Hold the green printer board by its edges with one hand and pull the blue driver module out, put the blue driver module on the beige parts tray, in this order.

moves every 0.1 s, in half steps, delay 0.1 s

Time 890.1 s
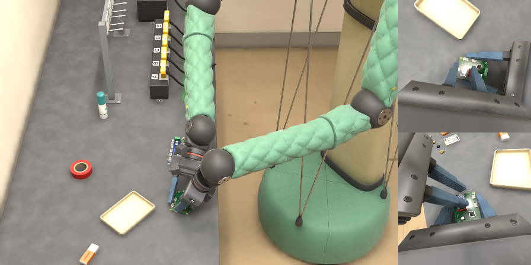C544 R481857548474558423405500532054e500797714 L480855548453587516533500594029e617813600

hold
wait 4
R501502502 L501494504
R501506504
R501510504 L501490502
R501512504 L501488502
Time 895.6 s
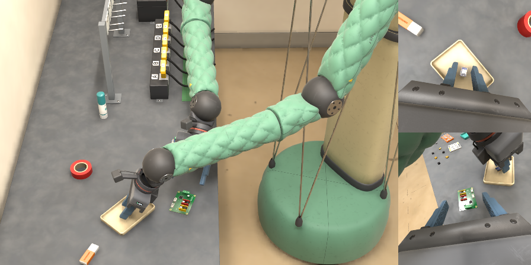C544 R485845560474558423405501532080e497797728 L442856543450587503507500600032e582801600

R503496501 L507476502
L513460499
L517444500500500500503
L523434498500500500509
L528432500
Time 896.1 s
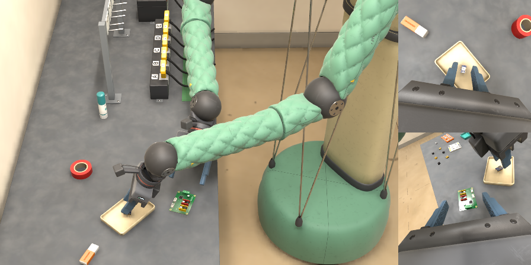C544 R485845560474557423405501532080e497797728 L445845543450587503507500600041e585803600

L525442499500500500503e508498486
L519456499
L513472499
hold
hold
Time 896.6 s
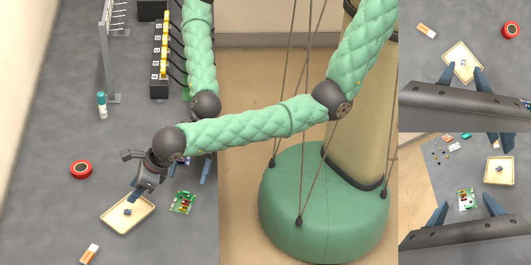C544 R485845560474558423405501532080e497797728 L449836543450587503507501600044e588804599

hold
hold
hold
hold
hold
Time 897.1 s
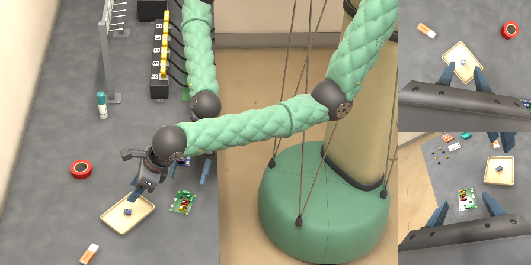C544 R485845560474558423405501532080e497797728 L449836543450587503507500600044e588804599

hold
hold
hold
hold
hold
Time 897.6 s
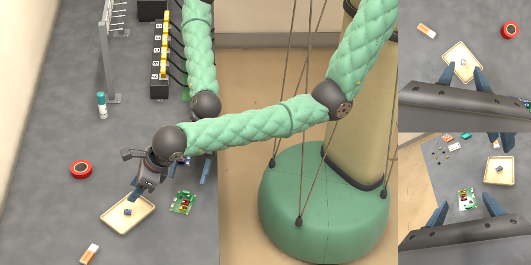C544 R485845560474558423405501532080e497797728 L449836543450587503507500600044e588804599

done
